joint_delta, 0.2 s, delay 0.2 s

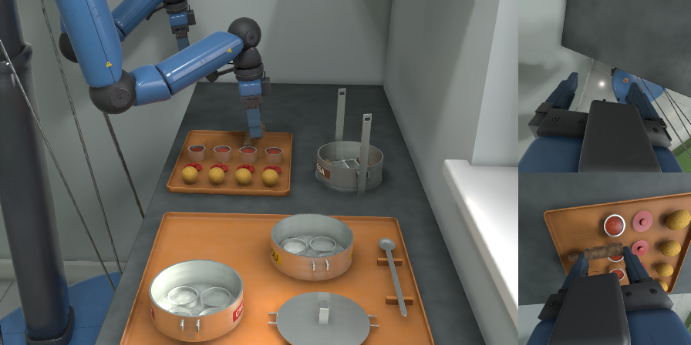R joints -22 5 106 -3 -105 28, 455 -79 904, 11 -1 -99, -12 -99 0, 65. L joints 32 -16 139 0 -113 -32, 303 356 967, 15 9 -99, 1 -100 -9, 94. Torso joints 740. Base. Camera 275 -1475 1494, 12 88 -45, 99 -13 0

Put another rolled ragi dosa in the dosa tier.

R629575415517519333498 L499500500499500501500 B500500500
